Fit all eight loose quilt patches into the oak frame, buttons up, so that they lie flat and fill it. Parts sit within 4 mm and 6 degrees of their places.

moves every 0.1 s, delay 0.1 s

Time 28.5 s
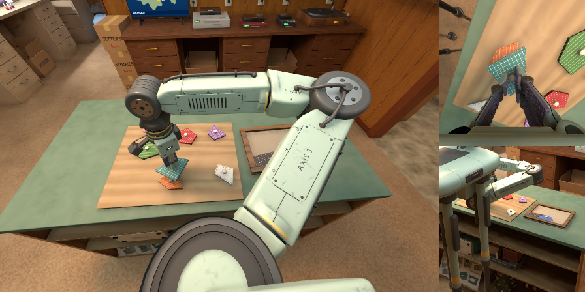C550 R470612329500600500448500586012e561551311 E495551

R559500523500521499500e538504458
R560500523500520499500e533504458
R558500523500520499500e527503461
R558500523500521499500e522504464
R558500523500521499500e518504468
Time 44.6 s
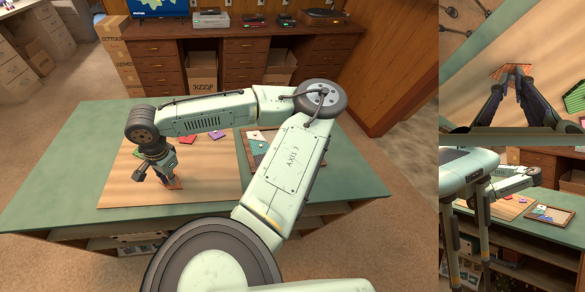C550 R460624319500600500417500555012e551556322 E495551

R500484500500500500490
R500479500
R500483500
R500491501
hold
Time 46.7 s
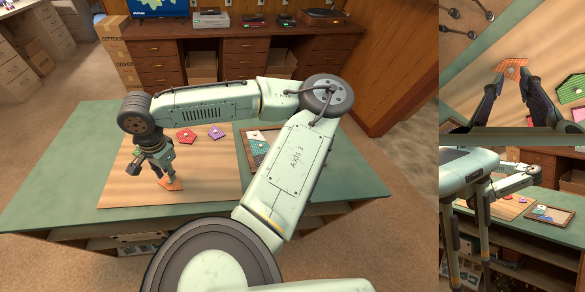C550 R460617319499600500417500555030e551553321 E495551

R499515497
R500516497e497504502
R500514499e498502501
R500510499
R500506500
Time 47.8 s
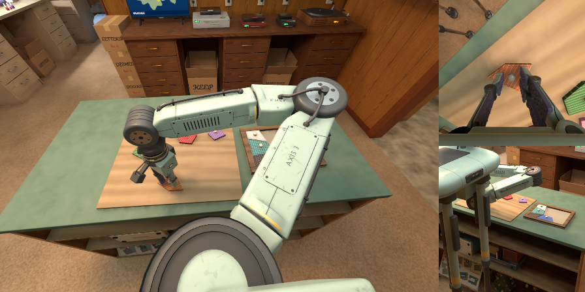C550 R460625318500600500417500555027e550555322 E495551

hold
hold
hold
R500497500
R500491500
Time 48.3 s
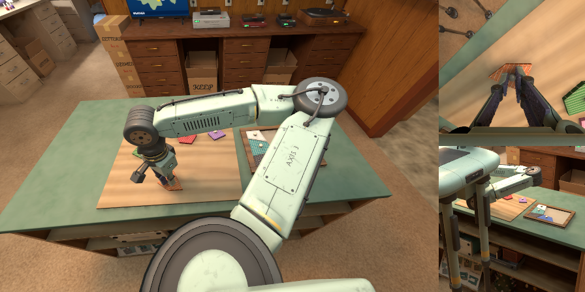C550 R460624318499600500417500555012e550555322 E495551

R500484500
R500479500
R500483500
R500491500
hold
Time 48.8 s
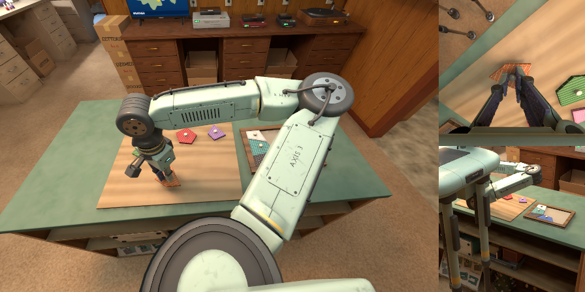C550 R460617318499600500417499555012e551552321 E495551

hold
R507495504500498500500
R516490509500495500500
R531489518500490500500
R542492525500486500500e537512471
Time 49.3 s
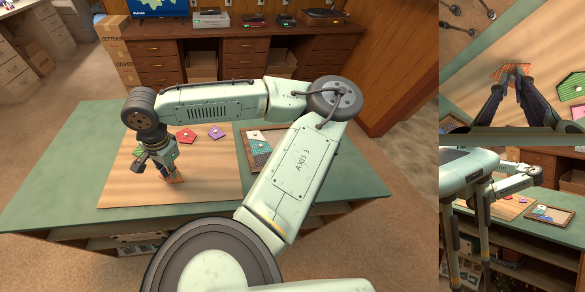C550 R467614322499600500413500549012e557554316 E495551

R550495530500483500500e539515466
R554497532500481499500
R556499532500481499500
R557500533501481499500
R557500533501481499500e521514470
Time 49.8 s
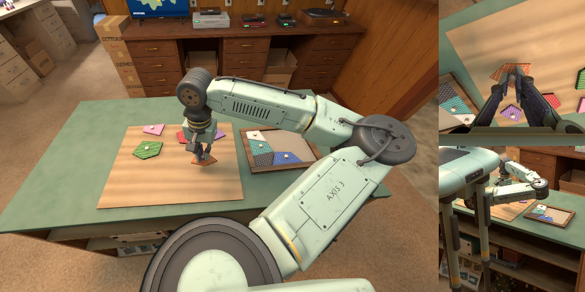C550 R494612338499600500402499519012e575564298 E495551

R558500534501480499500e517511473
R558501534500480499500e513497475
R558501534500481499500e510491478
R558500535501481499500e507495484
R557500535501480499500e504504492
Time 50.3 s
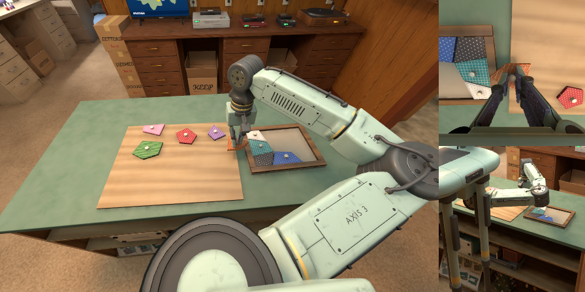C550 R524612354499600499401499485012e582565286 E495551

R557501534501480499500e503506495
R557502534501481499500e501505499
R553502531501483499500e499502503
R547504529501484499500e497504508
R535505522501488499500e497504508
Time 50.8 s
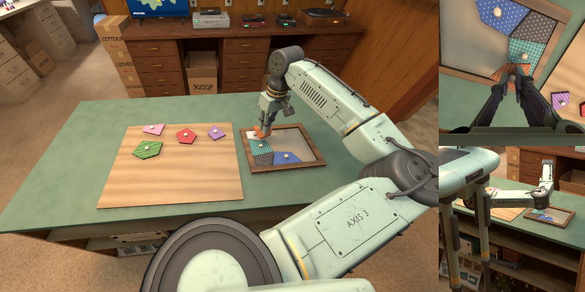C550 R551613370499600499411499454012e582568286 E495551

R522506515501492499500e498503505
R510508507501496499500e499502503
R503510503
R500508501
hold
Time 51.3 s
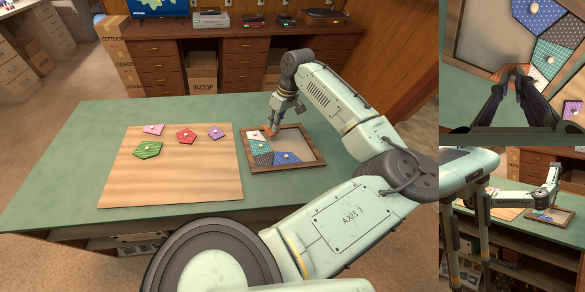C550 R558617374500600500415500448012e582570288 E495551

hold
hold
R499506500
R499512500
R500514500
R500511500
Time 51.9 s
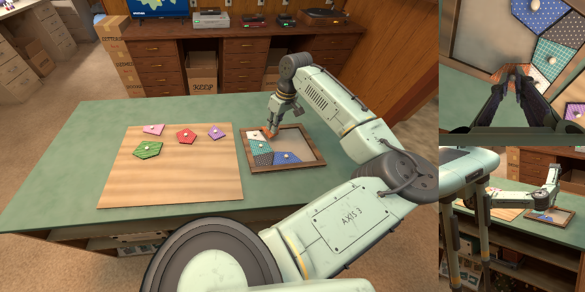C550 R557620374500600500415500448012e582572287 E495551

R500509500
R499508500
R499506501
R498504501
R498502501
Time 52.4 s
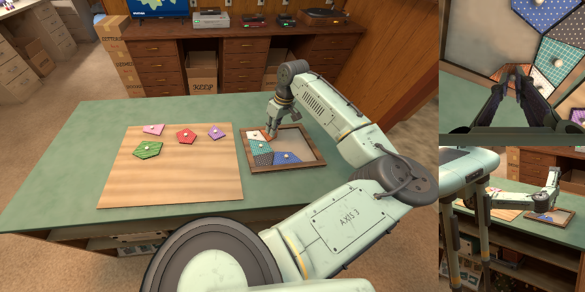C550 R557625374500600500415500448012e582574288 E495551

hold
hold
hold
R500500500500500500514
hold
hold
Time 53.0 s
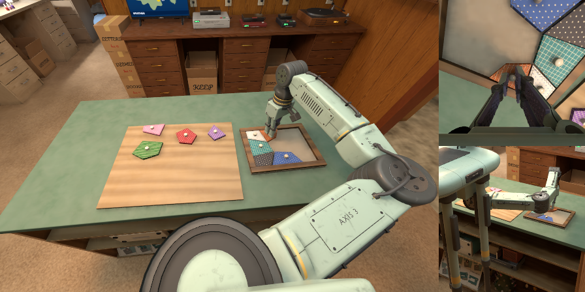C550 R557625374500600500415500448015e582574288 E495551

hold
hold
hold
R500496500
R500488500
R496481500500499500504e499488501
